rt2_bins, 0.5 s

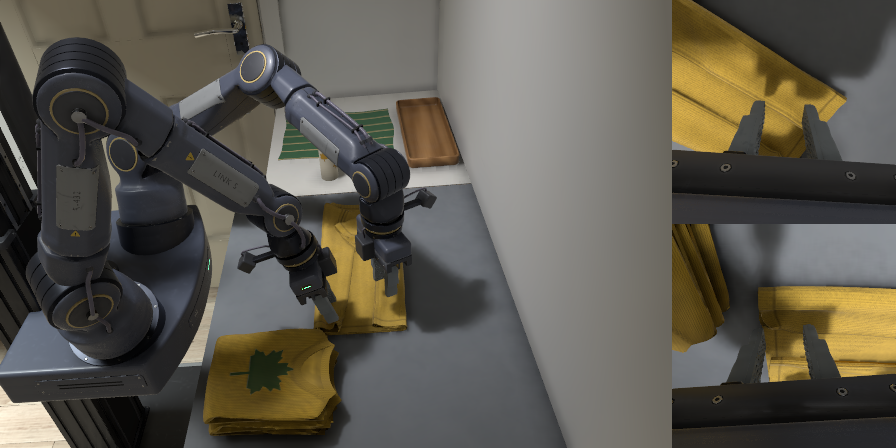R 436 -143 828, 29 1 -96, -7 100 -1, 35. L 535 -104 840, 0 1 -100, 39 -92 -1, 35. Base. Camera 495 -839 1538, -4 79 -61, 100 -1 -8

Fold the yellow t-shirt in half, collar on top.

0 122 128 122 131 126 116 174 132 105 114 127 129 70 174 128 128 128
